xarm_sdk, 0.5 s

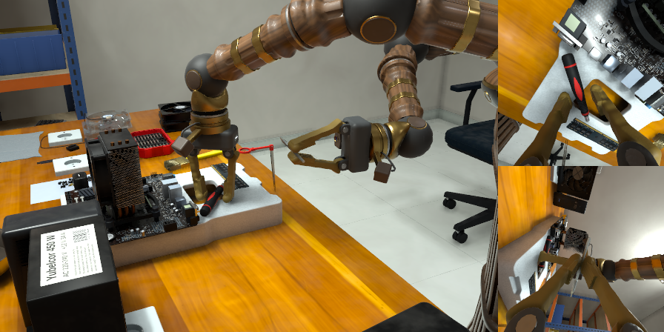R 457 288 900, 80 60 0, 0 0 100, 3. L 607 301 812, 0 0 -100, 99 14 0, 33. Camera 239 1014 1193, 36 -85 -39, -93 -37 -3
right.set_servo_cartesian([457.4, 287.7, 900.4, 89.8, 0.1, 126.6])
right.set_gripper_position(22)
left.set_servo_cartesian([607.1, 301.3, 811.9, 180.0, 0.0, 97.9])
left.set_gripper_position(280)

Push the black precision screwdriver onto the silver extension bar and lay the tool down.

right.set_servo_cartesian([457.3, 287.5, 900.5, 89.7, 0.2, 126.6])
right.set_gripper_position(3)
left.set_servo_cartesian([608.0, 301.5, 813.3, 180.1, 0.1, 97.9])
left.set_gripper_position(0)
